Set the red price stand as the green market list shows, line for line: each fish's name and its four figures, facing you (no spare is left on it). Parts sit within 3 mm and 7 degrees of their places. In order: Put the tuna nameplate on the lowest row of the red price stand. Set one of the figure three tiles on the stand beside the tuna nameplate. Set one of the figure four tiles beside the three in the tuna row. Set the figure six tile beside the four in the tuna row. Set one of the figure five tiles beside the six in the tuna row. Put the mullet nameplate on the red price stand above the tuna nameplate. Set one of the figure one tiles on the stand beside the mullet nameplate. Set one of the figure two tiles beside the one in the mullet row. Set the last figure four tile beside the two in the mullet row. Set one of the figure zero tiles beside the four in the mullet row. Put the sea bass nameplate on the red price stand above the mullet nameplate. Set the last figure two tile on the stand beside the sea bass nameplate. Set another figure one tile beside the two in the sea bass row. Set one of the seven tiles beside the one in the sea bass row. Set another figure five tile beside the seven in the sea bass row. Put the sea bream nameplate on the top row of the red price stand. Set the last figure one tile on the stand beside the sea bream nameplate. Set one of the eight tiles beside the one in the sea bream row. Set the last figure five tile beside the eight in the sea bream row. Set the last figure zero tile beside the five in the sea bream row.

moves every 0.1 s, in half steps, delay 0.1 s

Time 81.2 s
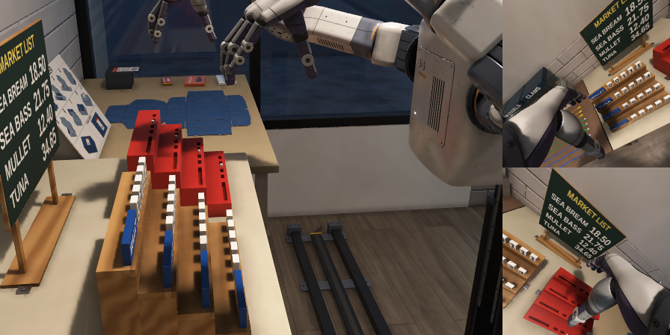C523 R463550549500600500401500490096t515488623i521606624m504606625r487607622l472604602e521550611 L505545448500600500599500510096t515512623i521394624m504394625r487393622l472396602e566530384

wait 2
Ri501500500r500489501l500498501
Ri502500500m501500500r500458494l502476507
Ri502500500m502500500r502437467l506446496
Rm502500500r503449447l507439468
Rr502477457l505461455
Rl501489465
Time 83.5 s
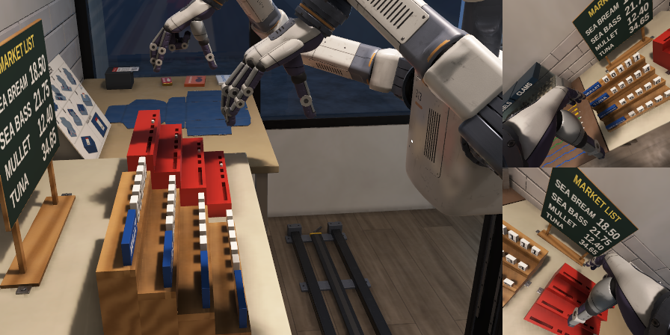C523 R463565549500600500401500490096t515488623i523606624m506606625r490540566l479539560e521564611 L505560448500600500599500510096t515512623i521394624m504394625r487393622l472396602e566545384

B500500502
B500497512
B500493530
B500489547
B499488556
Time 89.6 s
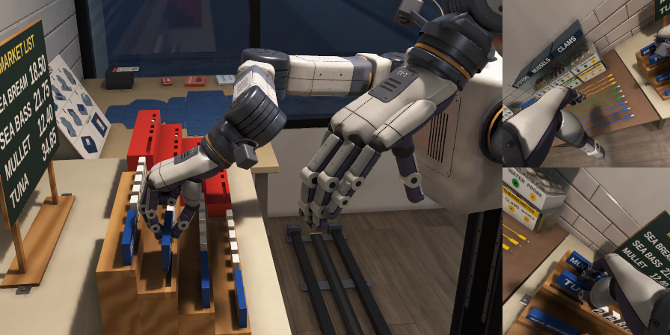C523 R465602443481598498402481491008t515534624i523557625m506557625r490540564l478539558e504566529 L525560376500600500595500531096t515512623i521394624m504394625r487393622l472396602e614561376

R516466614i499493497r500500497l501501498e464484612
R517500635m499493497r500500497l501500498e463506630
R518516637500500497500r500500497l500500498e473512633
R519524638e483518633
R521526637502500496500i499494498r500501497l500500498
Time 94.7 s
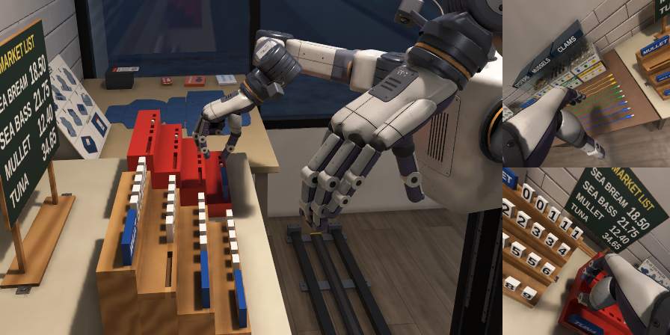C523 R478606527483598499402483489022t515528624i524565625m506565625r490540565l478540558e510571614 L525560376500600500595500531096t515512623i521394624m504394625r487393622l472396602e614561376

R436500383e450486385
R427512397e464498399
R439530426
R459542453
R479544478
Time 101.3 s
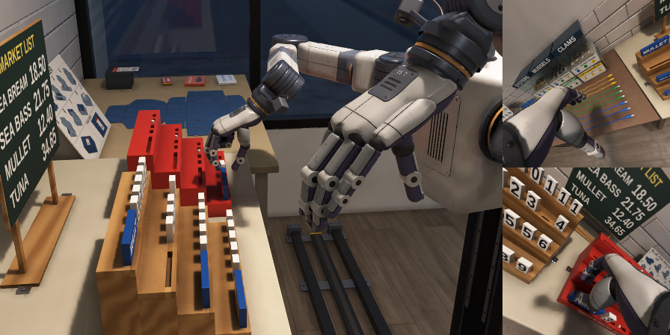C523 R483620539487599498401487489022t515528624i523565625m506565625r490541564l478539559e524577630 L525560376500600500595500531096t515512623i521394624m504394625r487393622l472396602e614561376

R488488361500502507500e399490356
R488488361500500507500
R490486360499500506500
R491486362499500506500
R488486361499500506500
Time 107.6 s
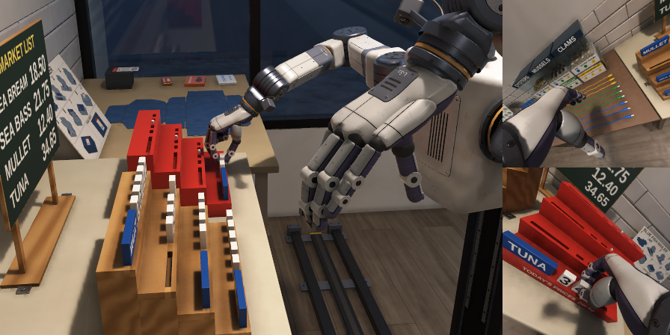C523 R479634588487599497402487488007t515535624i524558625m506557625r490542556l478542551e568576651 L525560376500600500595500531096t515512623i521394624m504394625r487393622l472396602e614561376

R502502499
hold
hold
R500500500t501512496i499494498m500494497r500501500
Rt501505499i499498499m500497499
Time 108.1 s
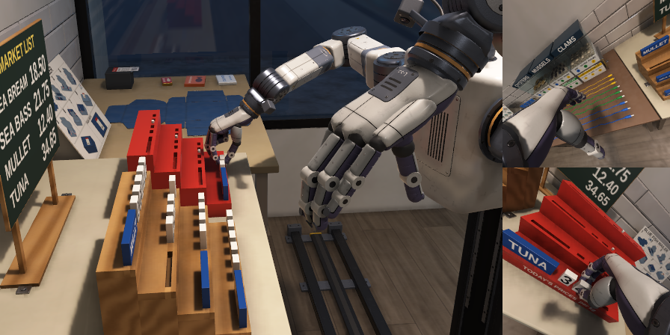C523 R479635588487599497402487488007t515535624i524558625m506557625r490542556l478542551e568576651 L525560376500600500595500531096t515512623i521394624m504394625r487393622l472396602e614561376

Rt500499500i500501500m500501500r500499500
R500498500t500497500i500503500m500503500r500499500
R500480500t500496500i500505500m500505500
R499458496t500494500i500506500m500507500r500500503l500499503
R498430477t500496500r500499503
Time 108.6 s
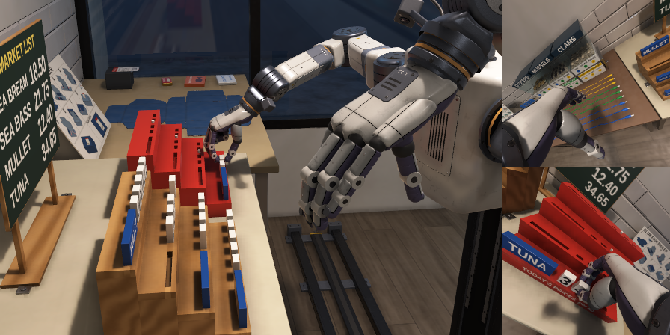C523 R479632588487599497402487488015t515531624i524562625m507561625r490542556l478541551e568576651 L525560376500600500595500531096t515512623i521394624m504394625r487393622l472396602e614561376

R495416451t500498500r500499507l501498506
R492434413501500502500l500499504
R489462383501502504500l500500503
R488484368501502504500r500500502l500500502
R489494366499502506500r500500502e354502432
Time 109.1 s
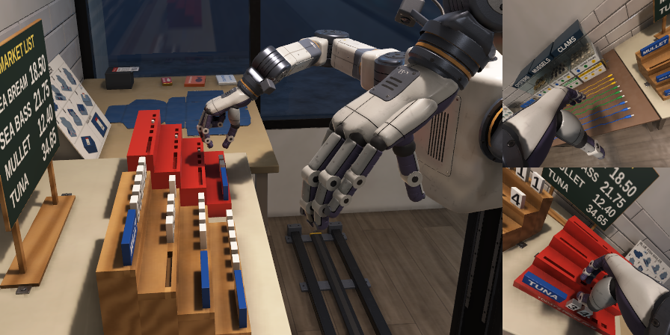C523 R477617568485599497402485489022t515528624i524565625m507566625r490541564l478540557e553577647 L525560376500600500595500531096t515512623i521394624m504394625r487393622l472396602e614561376

R490496364499502506500r500500502e355500414
R489496363500502507500l501500501e360500398
R489496366e373500385
R489496366501500504500e390494375
R491500369l500500501
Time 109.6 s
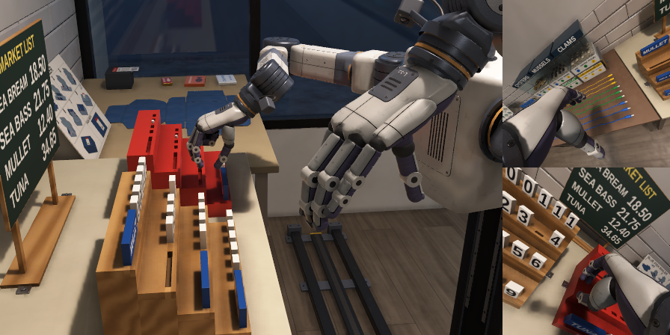C523 R474616534481598498402481491022t515528624i524565625m507566625r490540566l479539559e518577624 L525560376500600500595500531096t515512623i521394624m504394625r487393622l472396602e614561376

R492506376500500503500
R493520405
R496536438
R498540471
R500532493
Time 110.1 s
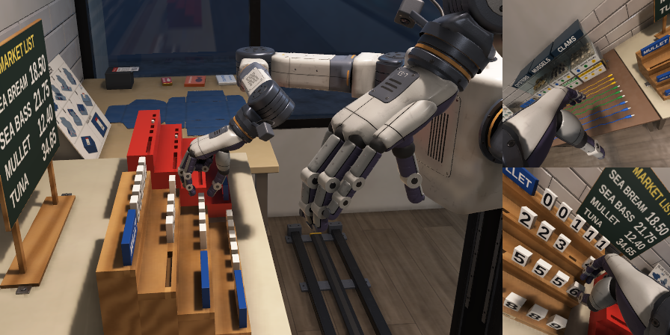C523 R472621509480598498403480491022t515528624i524565625m507566625r490540566l479539560e501578598 L525560376500600500595500531096t515512623i521394624m504394625r487393622l472396602e614561376

R501520502
hold
hold
hold
hold
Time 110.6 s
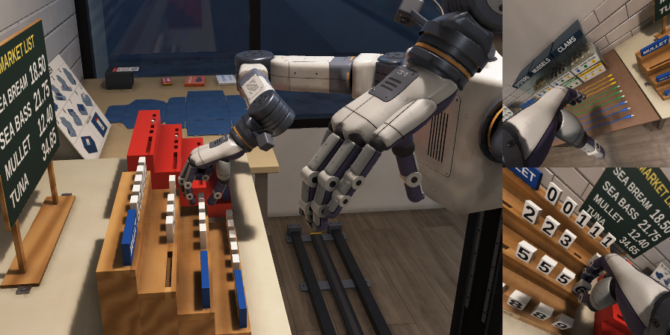C523 R473624509479598498403479491022t515528624i524565625m507566625r490540566l479539560e500581596 L525560376500600500595500531096t515512623i521394624m504394625r487393622l472396602e614561376

Rt500505500i500496500m500495500
hold
R498500501502500499500t500505500i500496500m500495500
Rt500504500i500496500m500495500
R499500498500500497500t500504500i500496500m500495500
R499496498t500502500i500496500m500494500
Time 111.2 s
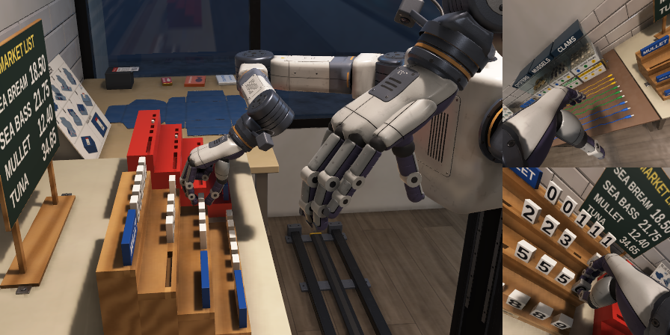C523 R472624509480598498402480491011t515534624i524560625m507560625r490540566l479539560e500581596 L525560376500600500595500531096t515512623i521394624m504394625r487393622l472396602e614561376

R500480500i500499500m500499499
R502462509t501508498i499498499m499497498r500500499l500500499
R504454545t501514495i499496498m499496497r500500497l501500497
R505458586t501516494i499494498m499493497
R505466619499500498500r500500497l501501497
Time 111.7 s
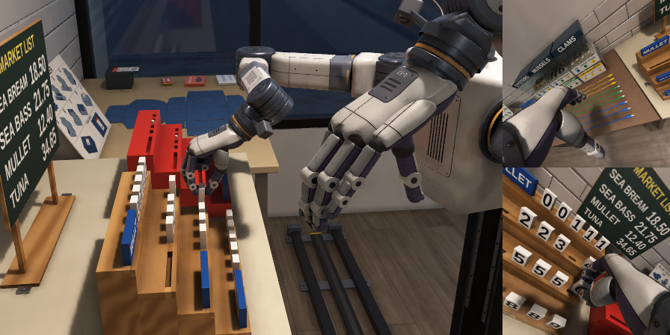C523 R473618512481598498402481491008t515535625i524559625m506558625r490540565l479539559e502578600 L525560376500600500595500531096t515512623i521394624m504394625r487393622l472396602e614561376

R506476631i499493498r500500497l501500498
R507486632500498497500t501514496l500500498
R508490630501498494500r500500497l500500498
R508494630
R507498632501500494500t501514495r500501497l500501498
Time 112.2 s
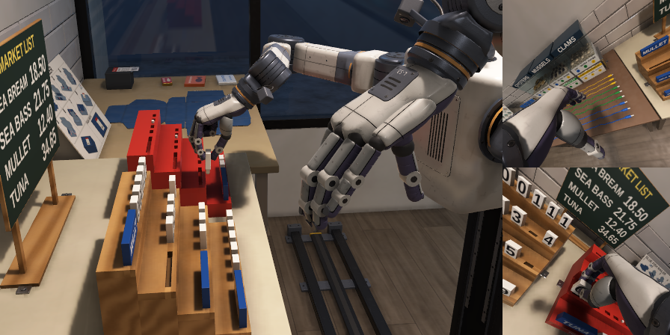C523 R474613544483599498402483490007t515535624i524558625m506558625r490540560l479540555e524576630 L525560376500600500595500531096t515512623i521394624m504394625r487393622l472396602e614561376

R507504632
R507508632500500497500
R506514631500500497500r500501498l500501498
R506520631500500497500e624502534
R508532620e608504524
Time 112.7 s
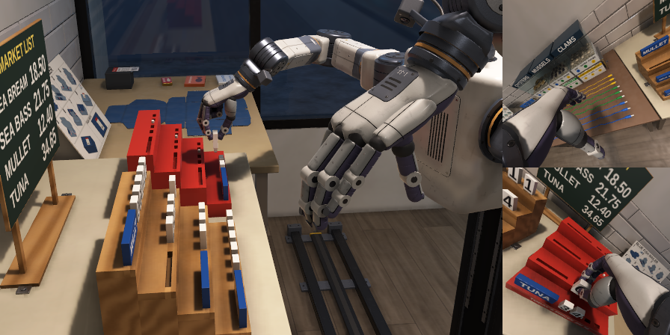C523 R476614578486599498402486490007t515536624i524558625m506558625r490541557l478541552e558577648 L525560376500600500595500531096t515512623i521394624m504394625r487393622l472396602e614561376

R505546606r499501499e590502513
R503560570e555498506
R503566538e527498502
R501554512
R500536503500500500500
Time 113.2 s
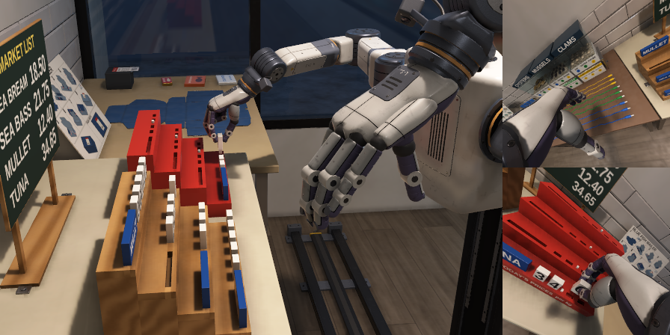C523 R478626600487599498401487489007t515536624i524558625m506558625r490542556l478542551e577577651 L526560376500600500595500531096t515512623i521394624m504394625r487393622l472396602e614561376

R500518500
hold
hold
hold
R500500500499500498500
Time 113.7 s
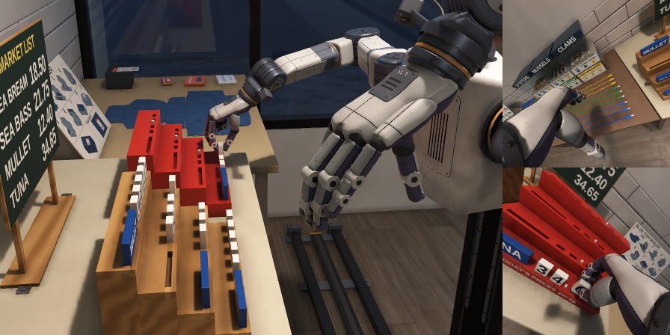C523 R478631601487599498401487489007t515536624i524558625m506558625r490542556l478542551e577577651 L525560376500600500595500531096t515512623i521394624m504394625r487393622l472396602e614561376

R498504501497498500500
R500506503497498500500
R501510502
R500512500
R499512498
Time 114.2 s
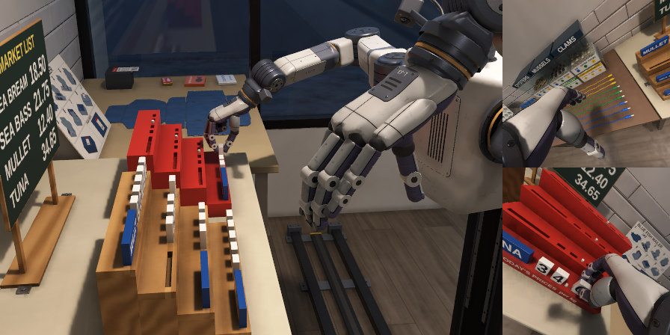C523 R478632601488599496401487489007t515536624i524558625m506558625r490542556l478542551e577576651 L525560376500600500595500531096t515512623i521394624m504394625r487393622l472396602e614561376

R499512498
R500512500
hold
hold
hold
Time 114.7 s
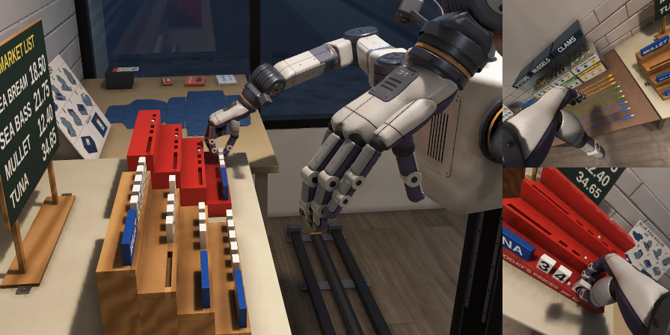C523 R478635601487599496402487489007t515536624i524558625m506558625r490542556l478542551e576576651 L525560376500600500595500531096t515512623i521394624m504394625r487393622l472396602e614561376

Rt500508498i499496499m500496499
Rt500501500i500499500m500499500
R500502500500500497500t500498500i500502500m500502500
R500498500t500496500i500504500m500504500
R500480497t500494500i500507500m500507500r500499502l500499501
R503458488t500495500m500506500r500499504l500498504
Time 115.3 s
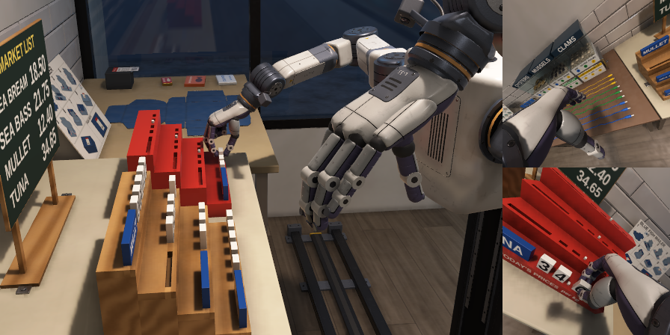C523 R478634601489599496401488489014t515532625i524561625m506561626r490542556l478542551e576576651 L525560376500600500595500531096t515512623i521394624m504394625r487393622l472396602e614561376

R514444449i500503500l500499503
R523440408r500499506l501499505
R521448379500500503500
R512460370501500504500r500499505l500500503
R500468364501502504500r500500502l500500502
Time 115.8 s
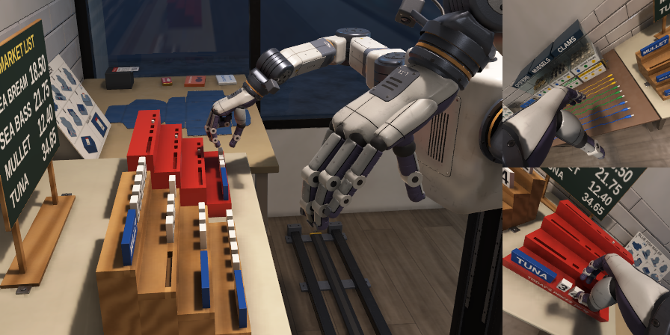C523 R482621582487599496402487489022t515528624i524565626m506566626r490540563l478540557e569576651 L526560376500600500595500531096t515512623i521394624m504394625r487393622l472396602e614561376

R489472363501502504500r500500502
R484478362501502504500l501500501e340496428 Le500498500
R484480359501500504500l501500501e342488406
R486482358502500506500
R487488360501502504500
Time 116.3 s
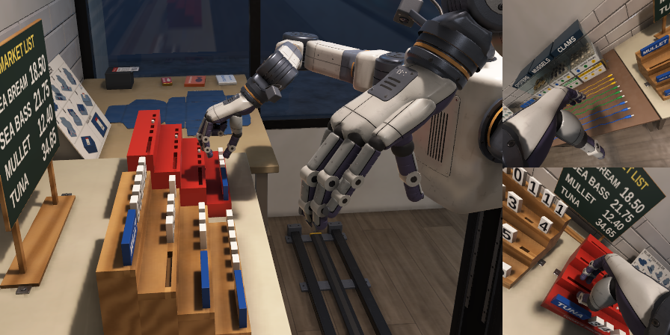C523 R479615547483599497402483490022t515528624i524565626m506566626r490540566l479540559e531576636 L525560376500600500595500531096t515512623i521394624m504394625r487393622l472396602e614561376

R486492358501502504500
R485496361501500504500
R487502360
R487510367500500503500
R491530394
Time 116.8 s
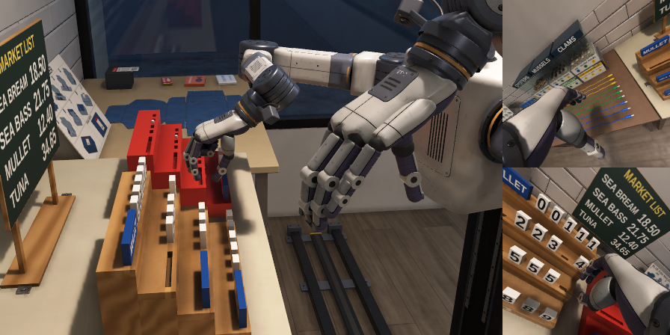C523 R475613511480598498403480491022t515528624i524565626m506566626r490540566l479540559e502575601 L525560376500600500595500531096t515512623i521394624m504394625r487393622l472396602e614561376

R493548430
R496552465
R498542491
R501524502
R501508502
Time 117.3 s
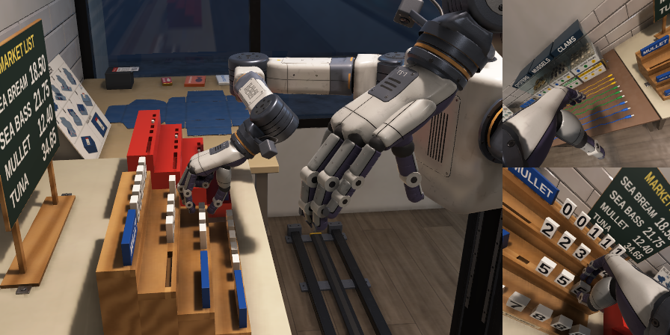C523 R473624498479598499403479491022t515528624i524565626m506566626r490540566l479540559e497580584 L525560376500600500595500531096t515512623i521394624m504394625r487393622l472396602e614561376

hold
hold
hold
Rt500505500i500495500m500494500
R500500500499500498500
Rt500505500i500494500m500494500
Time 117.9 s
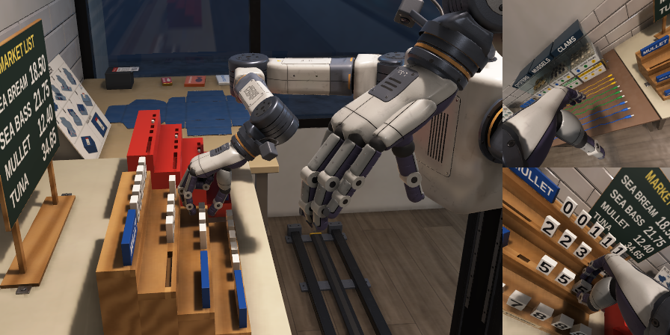C523 R473624498479598498403479491020t515529625i524564626m506565626r490540566l479540559e497580584 L525560376500600500595500531096t515512623i521394624m504394625r487393622l472396602e614561376

Rt500505500i500494500m500494500
R500500500502500499500t500505500i500494500m500494500
R498498501t500501499i500497499m500499499
R500480500t501507498i499497499m500497498
R500462507t502513496i499496498m500495497r500500497l500500498
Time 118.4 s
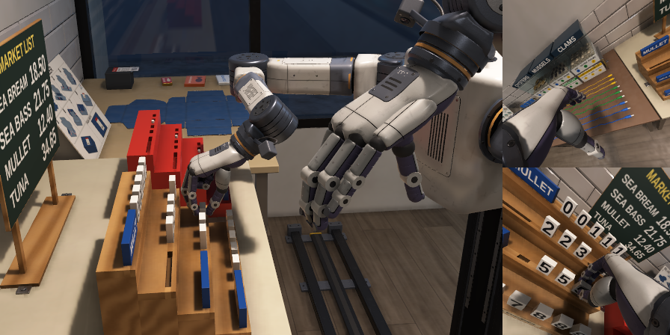C523 R473624498480598498402480491009t515533625i524557626m506557626r490540566l479540559e497580584 L525560376500600500595500531096t515512623i521394624m504394625r487393622l472396602e614561376

R503448543t502516495i498494498m499493497
R502448586499500498500r500500497l501500497
R502460616t501515495i498492497m499492497r500500497
R502476629500498497500i499492497l501501498
R504486635m500493497r500500497l500500498
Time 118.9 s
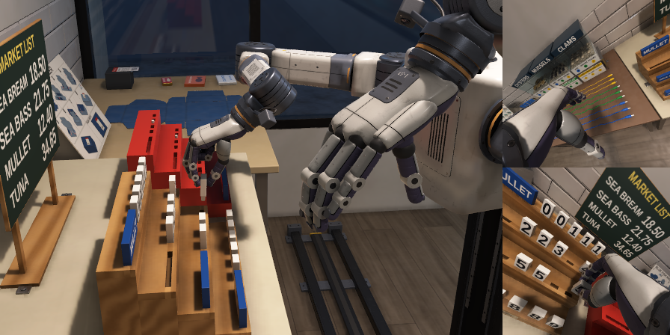C523 R474613513481598498402481491007t515535624i523558626m506557625r490540562l479540556e502575600 L525560376500600500595500531096t515512623i521394624m504394625r487393622l472396602e614561376

R504488632500500497500
R504488632500500497500r500501497l500500498
R504490635
R502490636500500497500r500501498l500501498
R504490635500500497500
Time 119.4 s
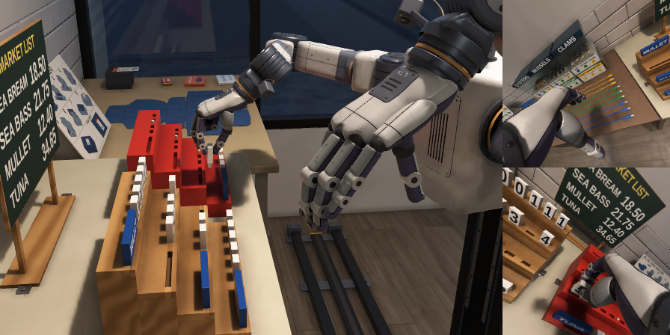C523 R475610547483598498402483490007t515535624i524557625m506557626r490541558l478540553e526575632 L525560376500600500595500531096t515512623i521394624m504394625r487393622l472396602e614561376

R503490633500500497500r500501498l500501498
R503490633500500497500
R502490636500500497500
R503492633500500497500r499502499e613514527 Le500498500
R504504635
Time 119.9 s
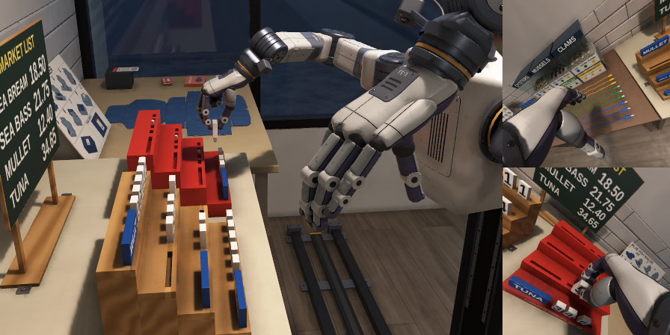C523 R476607581485599498402485490007t515535624i524557625m506557626r490542556l478541551e559577649 L525560376500600500595500531096t515512623i521394624m504394625r487393622l472396602e614561376

R502520626
R503556598502500499500
R502584569e548504501 Le500500500
R501592532e524506499
R498580511
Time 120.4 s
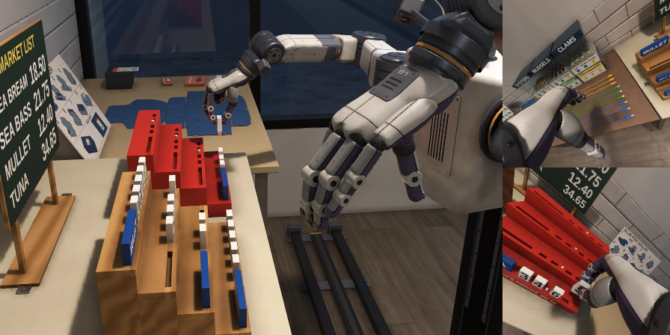C523 R477617609487599498401487490007t515535624i524557625m506557626r489543556l478541551e580579651 L526560376500600500595500531096t515512623i521394624m504394625r487393622l472396602e614561376

R500560500
R502538499
R502518499
hold
R499502498
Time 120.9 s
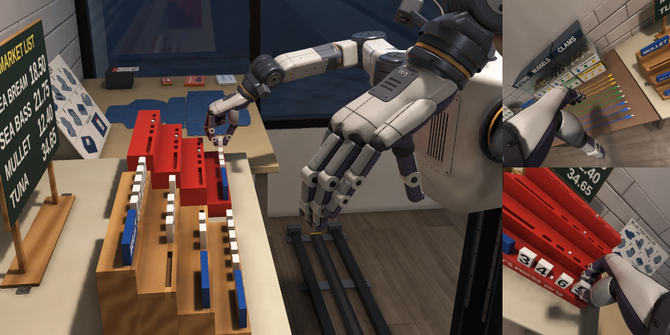C523 R477631610486599498401486490007t515535624i524557625m506557626r489543556l478541551e581579651 L525560376500600500595500531096t515512623i521394624m504394625r487393622l472396602e614561376

hold
R500500500
R500500500
R500502500500500497500
R497506500
R497510500
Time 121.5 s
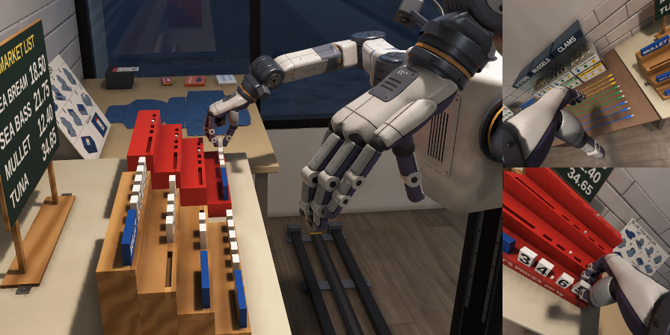C523 R477631610487599498401487490007t515535624i524557625m506557626r489543556l478541551e581579651 L525560376500600500595500531096t515512623i521394624m504394625r487393622l472396602e614561376

R500512500
R500512500
R500512500
R500512500
hold
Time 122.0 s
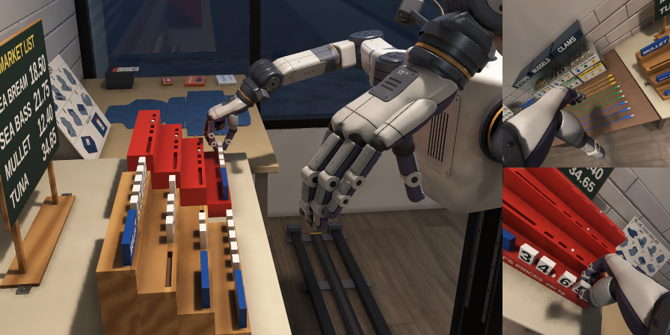C523 R476634610488599498401488490007t515535624i524557625m506557626r489543556l478541551e580578651 L525560376500600500595500531096t515512623i521394624m504394625r487393622l472396602e614561376

hold
hold
Rt501509498i499496499m500496499
Rt500501500i500499500m500499500
Rt500498500i500502500m500502500
R500498500499500498500t500496500i500504500m500504500
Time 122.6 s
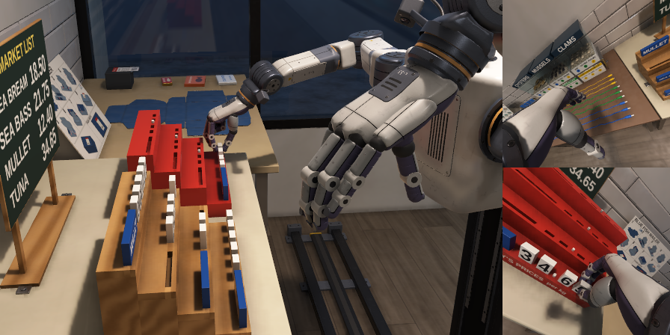C523 R477635610488599499401488490008t515534625i524557626m506557626r489543556l478541551e580578651 L525560376500600500595500531096t515512623i521394624m504394625r487393622l472396602e614561376

R500480500t500494499i500508499m500509499r500499502l500499501
R501452494i500507500r500498504l500499503
R504422469t500498500i500504500m500504500r501496505e492506499
R510404440r500498506l501499506e477506500
R515416406r500500504l501500504e457502500
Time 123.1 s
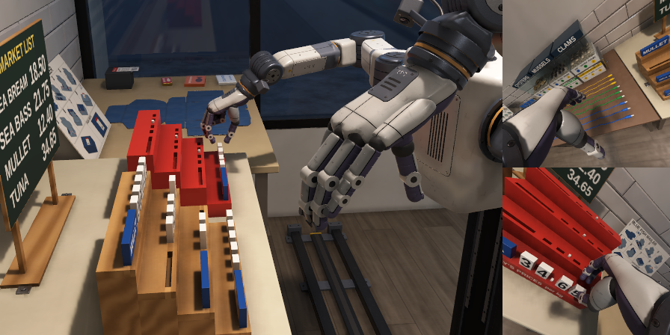C523 R477626608488599498401488490023t515528624i524565625m506566625r490541559l478540553e580579651 L525560376500600500595500531096t515512623i521394624m504394625r487393622l472396602e614561376

R515440384r500501503e428496494
R500460370501500502500r500500502l500500502e395492487
R482468363r500500502
R474476362500500503500r500500502
R474478362
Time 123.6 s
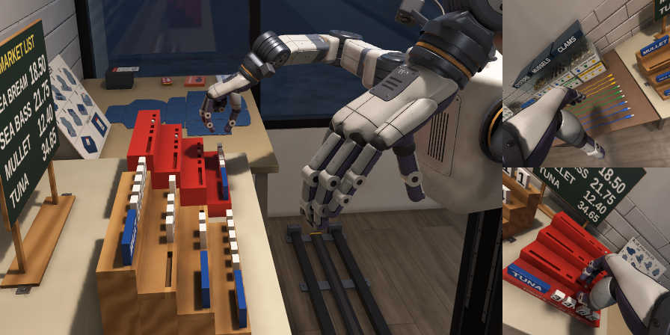C523 R478611579487599499401487490022t515528625i524565625m506566626r490540565l478540558e558577649 L526560376500600500595500531096t515512623i521394624m504394625r487393622l472396602e614561376

R475476364500500503500l501499501
R474476362500500503500e360472408
R474478362500500503500e373472398
R474478362500500503500e385472384
R475480361500500503500
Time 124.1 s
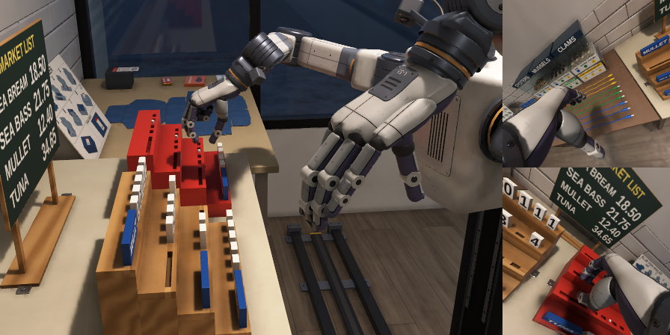C523 R471605544485599498402485490022t515528625i524565625m506566626r490540566l479539560e522572628 L525560376500600500595500531096t515512623i521394624m504394625r487393622l472396602e614561376

R475482361501500504500
R475484364
R475482361498500504500
R475484361498500504500
R475486364
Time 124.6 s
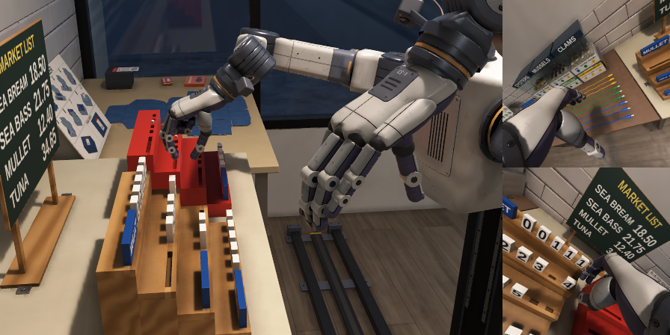C523 R464600509483598498402483490022t515528625i524565625m506566626r490540566l479539560e501567595 L525560376500600500595500531096t515512623i521394624m504394625r487393622l472396602e614561376

R474486359500500503500
R474488362498500504500
R474490362
R474490362
R472492360500498503500
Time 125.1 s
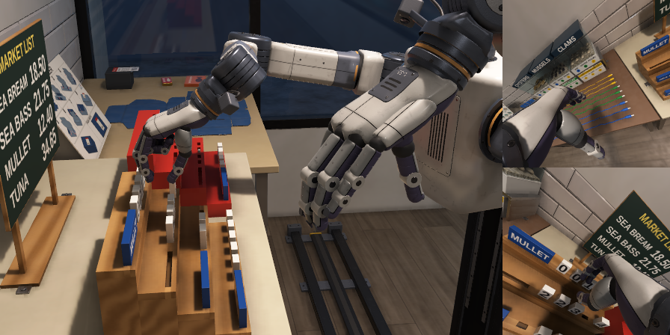C523 R457597473481598498402481491022t515528625i524565625m506566626r490540566l479539560e496563560 L525560376500600500595500531096t515512623i521394624m504394625r487393622l472396602e614561376

R474496366
R479508386500500503500
R481522409
R487536450
R492542483
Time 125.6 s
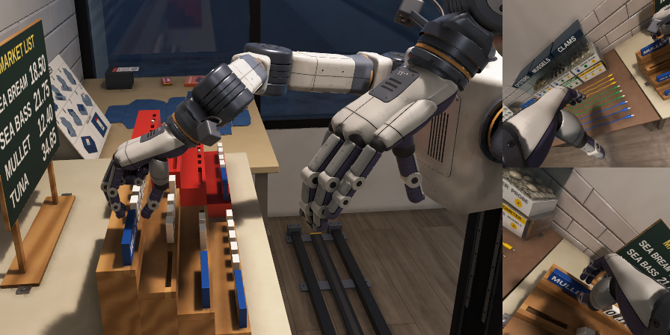C523 R452597442480598499402480491022t515528625i524565625m506566626r490540566l479539560e506564526 L525560376500600500595500531096t515512623i521394624m504394625r487393622l472396602e614561376

R496530501
hold
R500502500
hold
hold
